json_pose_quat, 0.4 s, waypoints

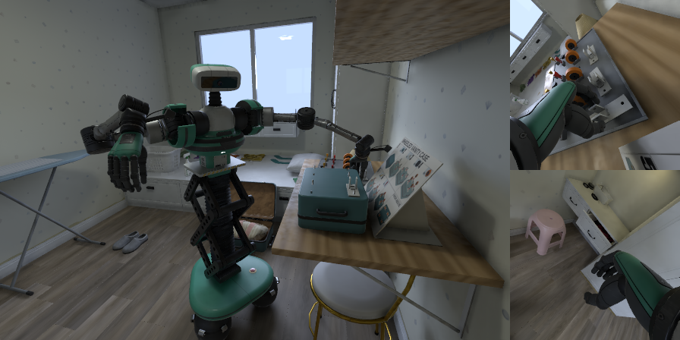R 423 -490 1116, 1 1 -100, 82 -57 0, 42, tips 15 18 125, 21 75 125, 4 76 125, -12 76 122, -28 78 109. L 534 507 905, -1 -2 -100, 59 -81 1, 36, tips 15 -22 124, 24 -72 125, 7 -72 125, -10 -40 66, -21 -39 59. Base. Camera 1100 -640 1336, -74 60 -30, 64 77 -4
{"right": {"position": [0.423, -0.490, 1.116], "rotation": [0.002, -0.886, -0.464, -0.005], "gripper": 0.042, "thumb": [0.015, 0.018, 0.125], "index": [0.021, 0.075, 0.125], "middle": [0.004, 0.076, 0.125], "ring": [-0.012, 0.076, 0.122], "little": [-0.028, 0.078, 0.109]}, "left": {"position": [0.534, 0.507, 0.905], "rotation": [0.007, 0.951, 0.308, -0.007], "gripper": 0.036, "thumb": [0.015, -0.022, 0.124], "index": [0.024, -0.072, 0.125], "middle": [0.007, -0.072, 0.125], "ring": [-0.010, -0.040, 0.066], "little": [-0.021, -0.039, 0.059]}, "base": [0.000, 0.000, 0.000]}

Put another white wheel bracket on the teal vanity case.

{"right": {"position": [0.422, -0.490, 1.116], "thumb": [0.015, 0.019, 0.124]}, "left": {"position": [0.535, 0.507, 0.905], "gripper": 0.025, "thumb": [0.015, -0.028, 0.124], "index": [0.024, -0.067, 0.125], "middle": [0.007, -0.066, 0.125]}}
